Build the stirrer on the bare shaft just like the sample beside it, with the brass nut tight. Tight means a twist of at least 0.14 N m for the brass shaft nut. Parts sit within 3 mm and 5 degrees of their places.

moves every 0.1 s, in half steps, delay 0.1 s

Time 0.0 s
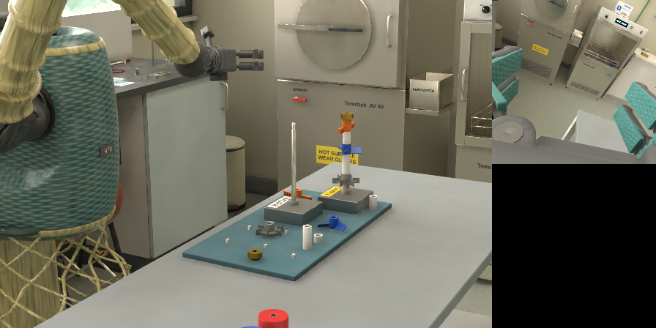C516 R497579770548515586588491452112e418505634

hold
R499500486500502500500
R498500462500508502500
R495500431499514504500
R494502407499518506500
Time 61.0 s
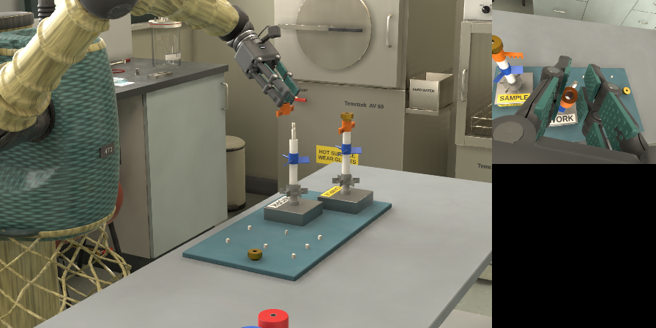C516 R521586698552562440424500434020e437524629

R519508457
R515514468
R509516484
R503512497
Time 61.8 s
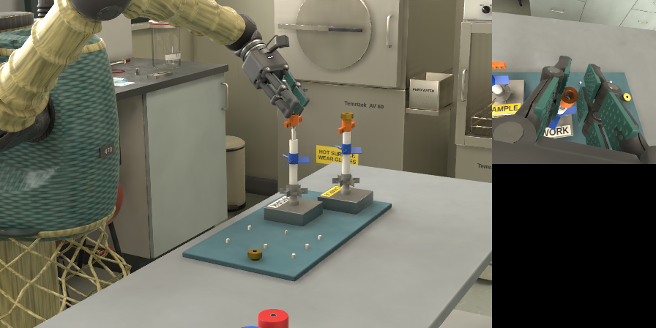C516 R525591689551562440424500435020e434524626

R498500500
hold
R500510500
R500522500
R500532500
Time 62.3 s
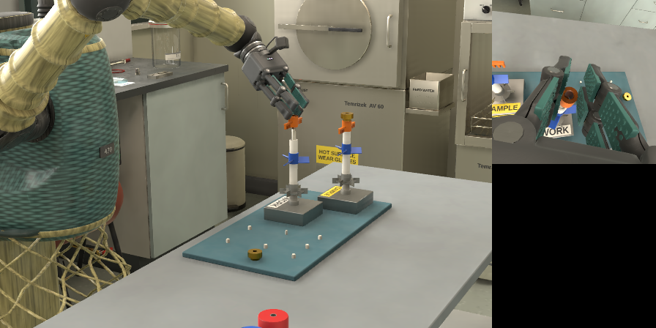C516 R525592689551562440424500435020e434525625

R500534500
R500528500
R498516500
R498508500
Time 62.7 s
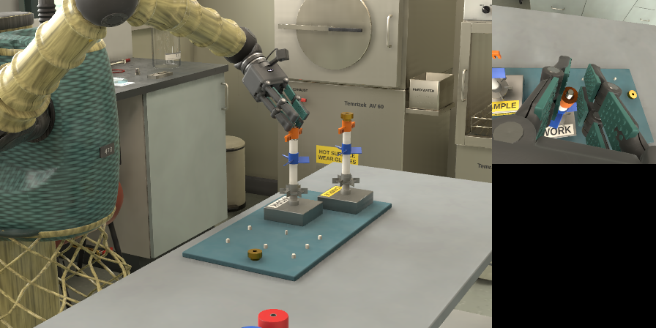C516 R525598689551562440424500435020e437527625

hold
hold
R500500500500500500500
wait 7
R500500500500500500522
hold
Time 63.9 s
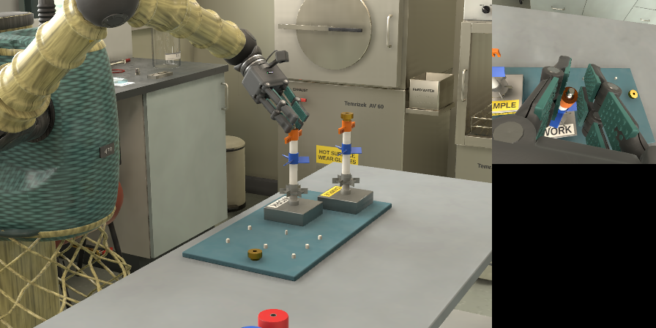C516 R525599689551562440424501435020e437528625

hold
hold
hold
hold
R500500502500500500460
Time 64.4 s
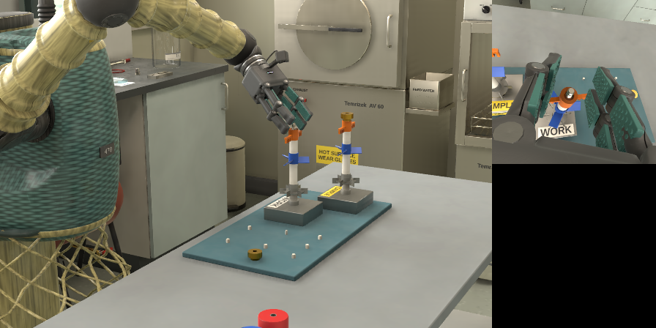C516 R525599689551562440424501435042e437528625

R500500502500500500460
R500498500500500500462
hold
hold
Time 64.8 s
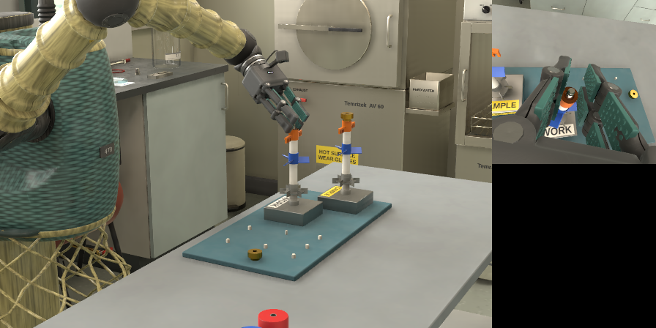C516 R525599689551562440424501435020e437528625

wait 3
R498500500500506500500
R498500500500510502500
R500500500498510502500
R498500500498508500500
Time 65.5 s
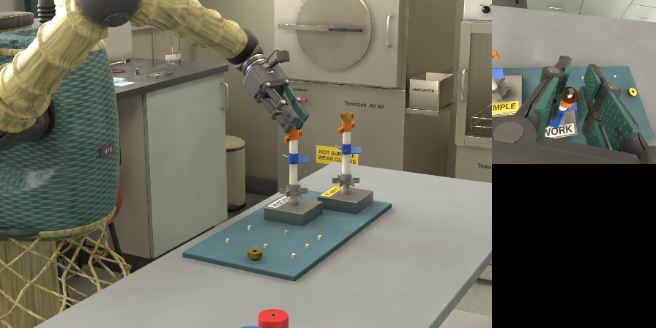C516 R525599689550562439422501437020e438527627

hold
hold
R500500498500500500522
hold
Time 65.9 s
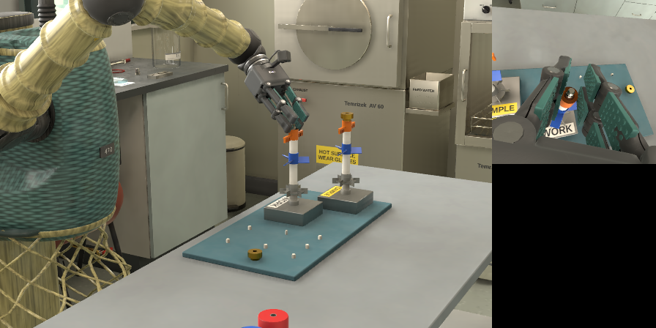C516 R525599689547561437419500441020e439527628

hold
hold
hold
hold
R487490517
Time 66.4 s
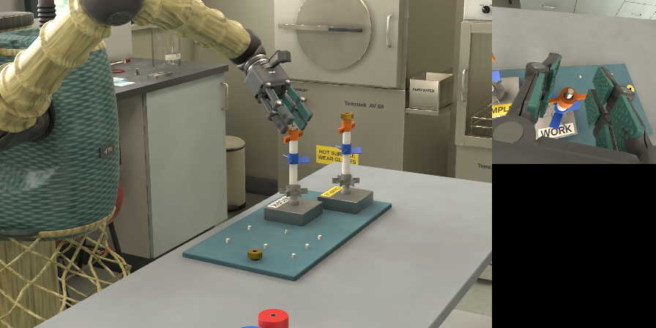C516 R525599689547561436419500441042e439527628

R472482533500500502500
R459476529504494507500
R453478510507486513500
R461490472511480520500
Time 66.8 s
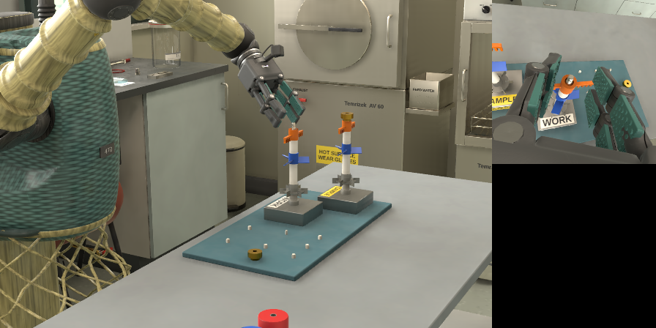C516 R521597693546562437420499440042e438524629

R473504441513478524500
R481514424514476526500e429548401
R481518424514474526500e428554407
R480524427512474526500e430556417
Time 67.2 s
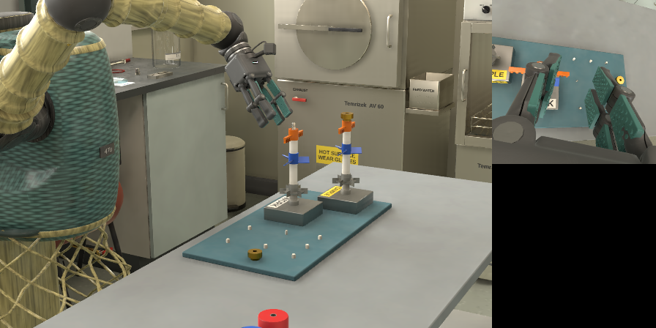C516 R513596684544575451432493427042e424530613

R479530425511476524503
R481540424513476524500
R481548424514476526500
R479556425512476526500
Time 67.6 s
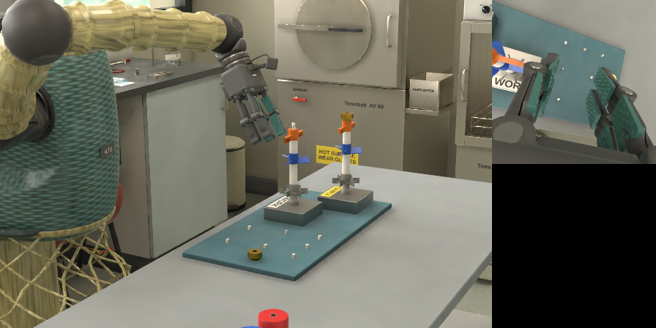C516 R510601670538586465447490416045e409542596

R482564426511476524500
R486568427511474524500e458568456
R488570427511474524500
R489572424512476526500
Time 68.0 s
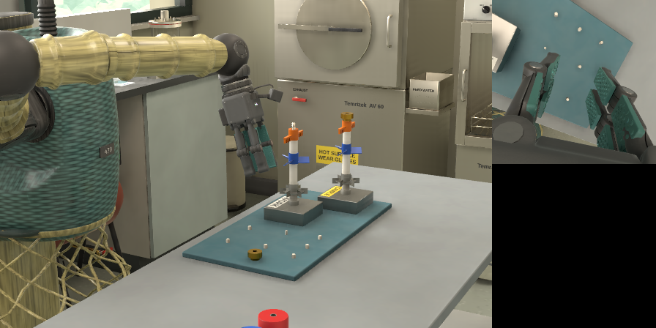C516 R505616651525595482469490406045e398555586

R490572426511476524500
R492570428511476524500
R495566431511478522500
R499550449508482517500
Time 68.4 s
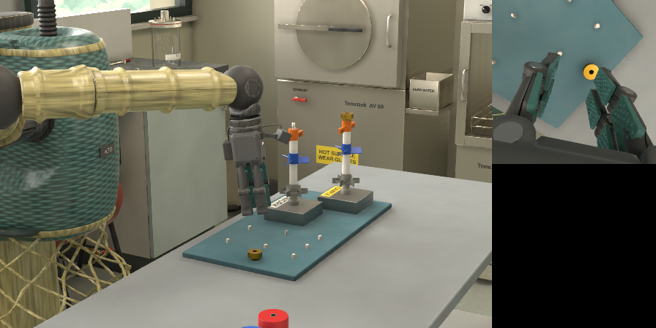C516 R503632635509599495488496401045e393566580

R499532467505488511500
R499514488
hold
hold
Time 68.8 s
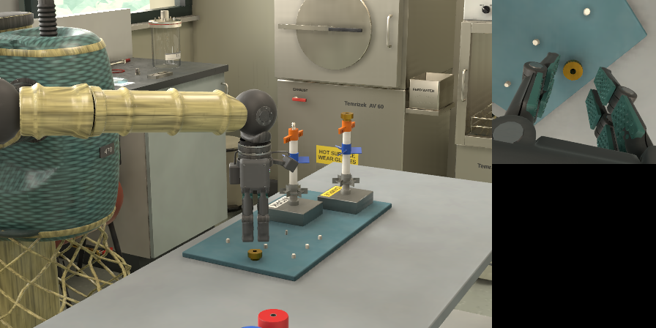C516 R503640627500600500498500400045e393571579

R500498500
R500502500e500508498
R498516502e502514498
R497534503
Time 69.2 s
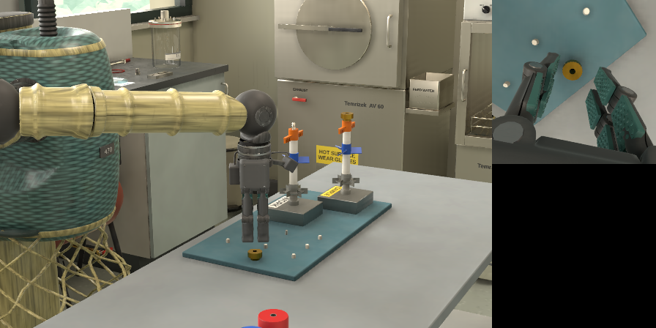C516 R503640626500600500497500400045e393571579

R497540503
R498538500
R498530500
R500522502
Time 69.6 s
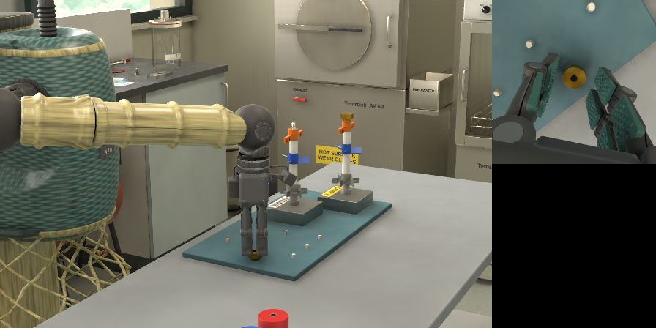C516 R502648627500600500497500400045e394574579

hold
R500502500
R500498500500500500460
R500498500500500500460
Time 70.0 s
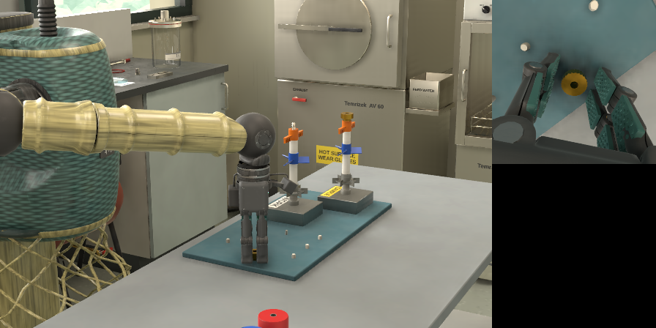C516 R502651627500600500497500400045e394575579

R500498502500500500460
R500500502500500500475
hold
hold
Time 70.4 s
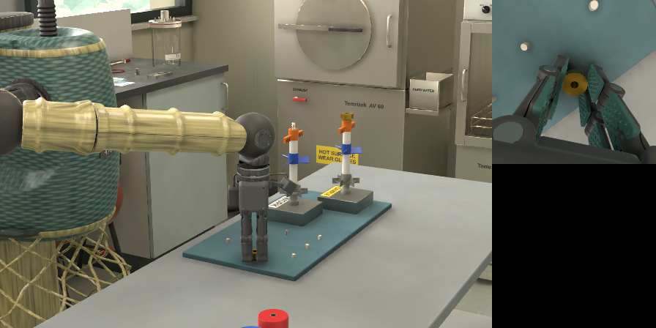C516 R502651627500600500497500400025e394575579

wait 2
R500478500
R501454504500498500500
R508434527500488500500
R516428552500478500500e528472514
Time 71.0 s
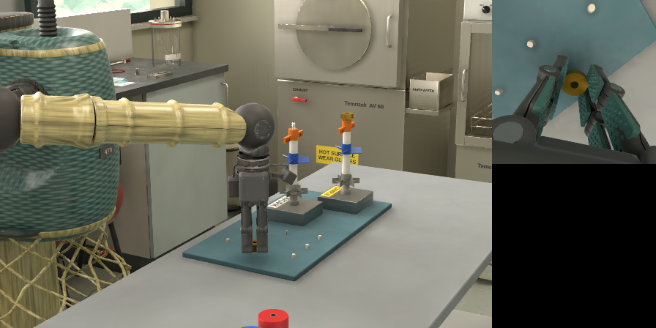C516 R502644627500600500499500400025e393573579

R521428569498472502500e541470520
R521432577500466502500
R522432579500466500500
R522426579500466500500
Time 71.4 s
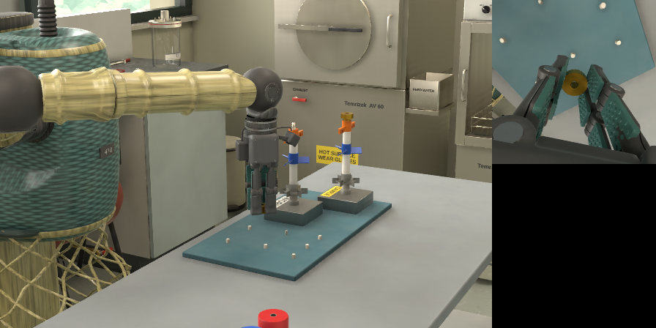C516 R507629642500600500522500402025e401567583

R519426578500468500500
R517426578502468500500
R514426575500470500500e544468531
R516426574500472500500
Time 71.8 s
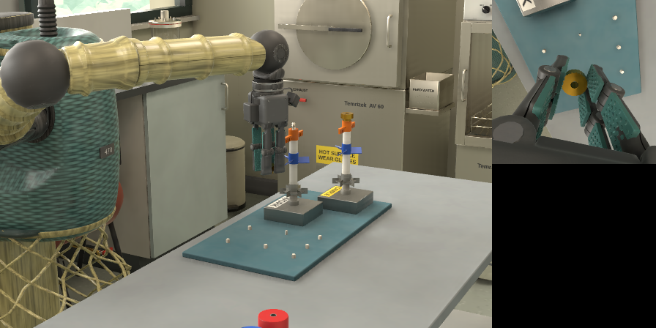C516 R511613659500600500545500411025e411558590

R521430577500474502500
R526434580500476500500
R532444581500482500500
R536454578500486500500
